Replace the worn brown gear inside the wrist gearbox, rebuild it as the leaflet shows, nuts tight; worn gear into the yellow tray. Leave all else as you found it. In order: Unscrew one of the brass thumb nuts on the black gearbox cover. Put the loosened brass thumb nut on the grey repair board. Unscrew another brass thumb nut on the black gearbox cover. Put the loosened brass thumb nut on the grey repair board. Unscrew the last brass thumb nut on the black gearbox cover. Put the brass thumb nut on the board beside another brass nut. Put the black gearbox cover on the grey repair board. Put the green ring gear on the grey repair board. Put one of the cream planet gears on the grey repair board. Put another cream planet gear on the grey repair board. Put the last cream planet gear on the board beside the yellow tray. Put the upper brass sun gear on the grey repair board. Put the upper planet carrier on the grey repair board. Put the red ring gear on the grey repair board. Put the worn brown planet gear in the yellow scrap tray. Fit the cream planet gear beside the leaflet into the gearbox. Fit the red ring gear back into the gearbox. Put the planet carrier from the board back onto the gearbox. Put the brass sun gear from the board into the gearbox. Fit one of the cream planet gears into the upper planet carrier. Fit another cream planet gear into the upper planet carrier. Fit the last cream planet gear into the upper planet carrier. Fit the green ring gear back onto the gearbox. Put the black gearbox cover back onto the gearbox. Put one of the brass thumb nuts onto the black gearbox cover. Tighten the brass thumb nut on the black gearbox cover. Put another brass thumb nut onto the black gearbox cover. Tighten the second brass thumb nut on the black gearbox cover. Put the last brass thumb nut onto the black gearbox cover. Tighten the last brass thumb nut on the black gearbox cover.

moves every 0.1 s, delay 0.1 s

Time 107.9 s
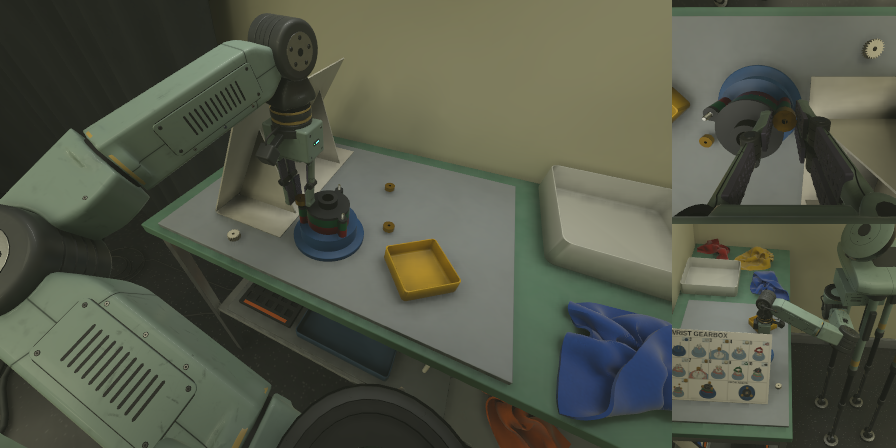C545 R480587354500600500409500541025e427553287 E518545

R499500500500442501500e505475489
R499500500499439500500e503485493
R499500500500438500500e501495498
R499500500500439500500e501499500
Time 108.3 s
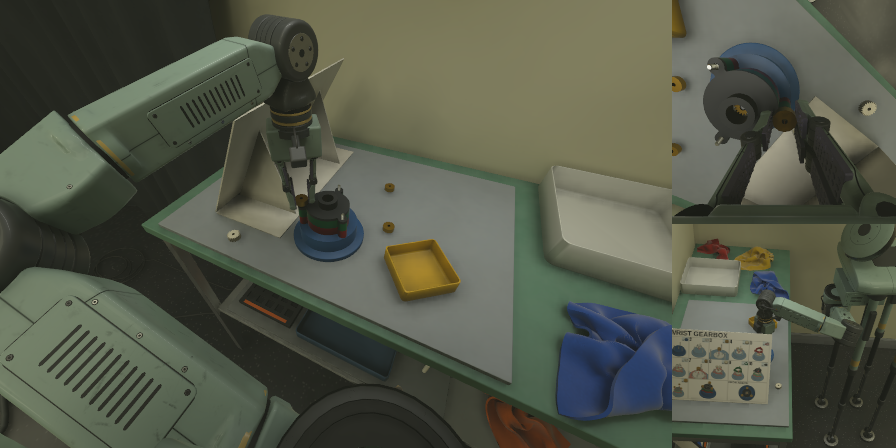C545 R480587354500600500409500459025e428548284 E518545

R499500500500439500500e500500500
R499500500499440500500e501499500
R500500499499440500500e500500501
R500500499500440500500e500500500
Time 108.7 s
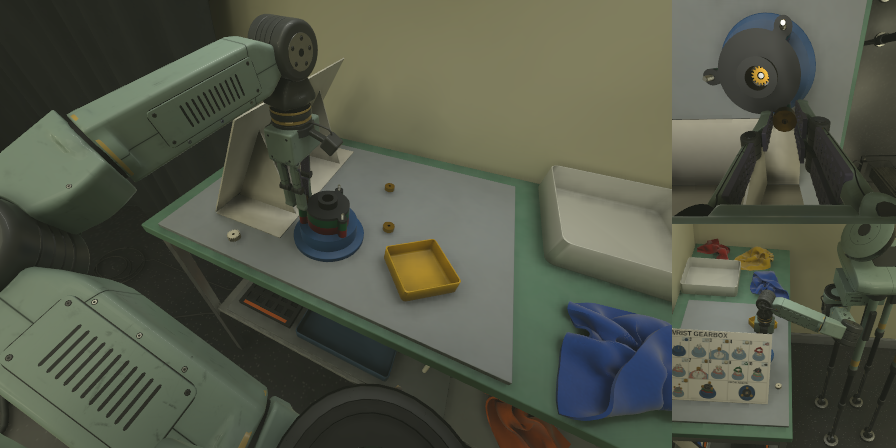C545 R480587355500600500464500407025e428547284 E518545

R500500499500441500500e500501500
R500500499499444500510e500500500
R500500499499462500506
R500500499500482500500
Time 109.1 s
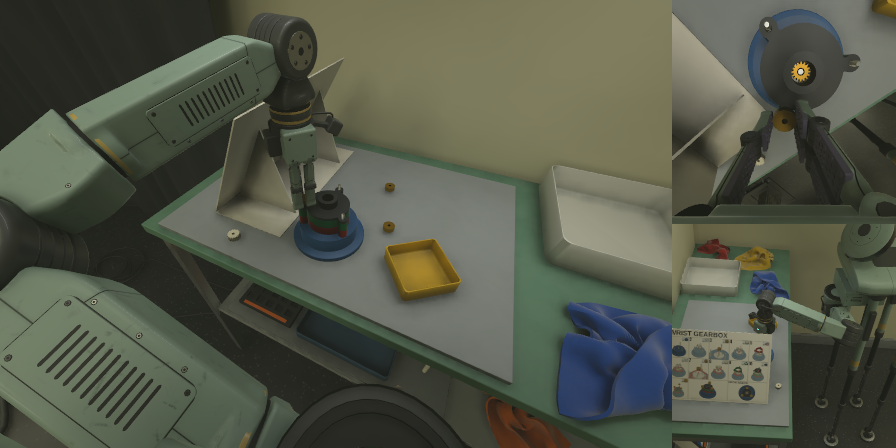C545 R480587354500600500549500413026e428547284 E518545

R500500500
R500500500500499500500
hold
hold
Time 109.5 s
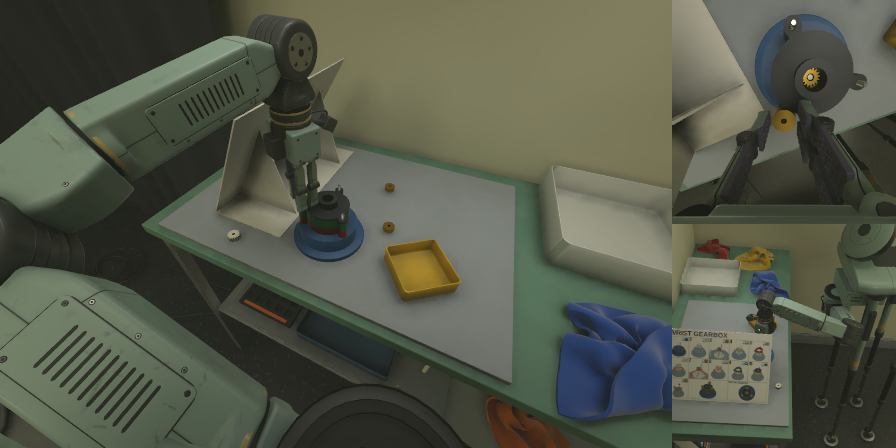C545 R480587354500600500563500422031e428546283 E518545

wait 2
R500500500500525500500
R500500500500550500500
R500501501500559500500e497515508
R500501501500560500500e499509505
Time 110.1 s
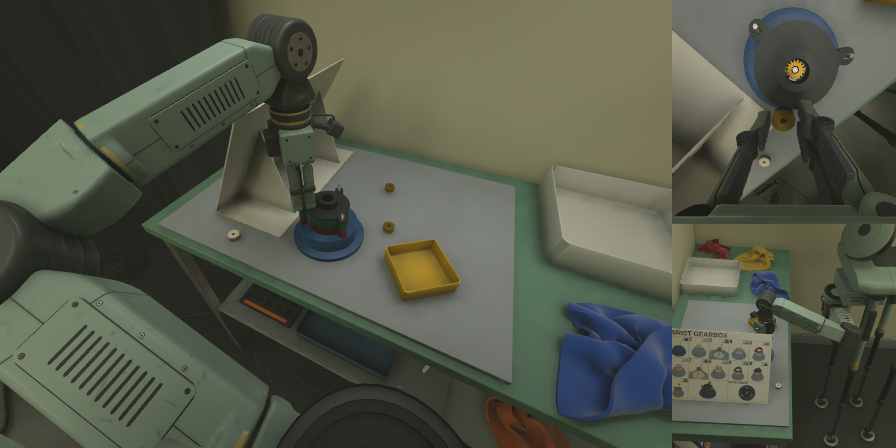C545 R480587354500600500509500400031e427552286 E518545

R501500500500559500500e500502501
R501500500500560500500e500502501
R500499500500561500500e500498499
R500500500500560500500e500500500
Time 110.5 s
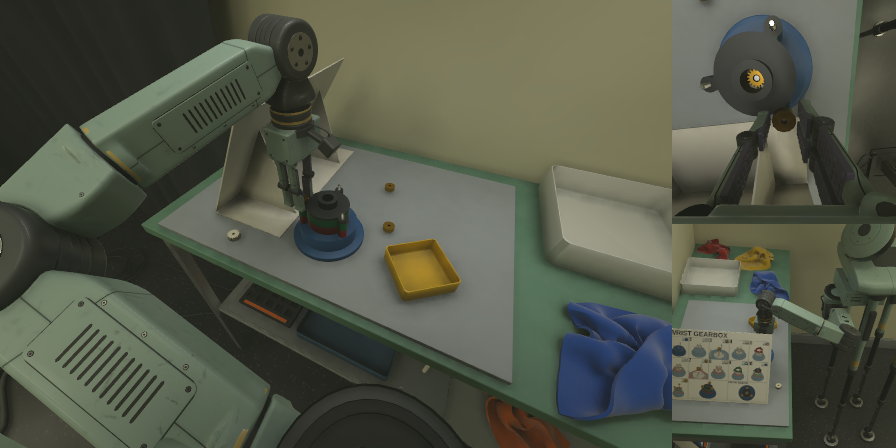C545 R480587354500600500429500430031e427553286 E518545

R500500500500560500500e500499499
R500500500500559500500e500502501
R500500500500561500500e500501501
R500500500500556500490
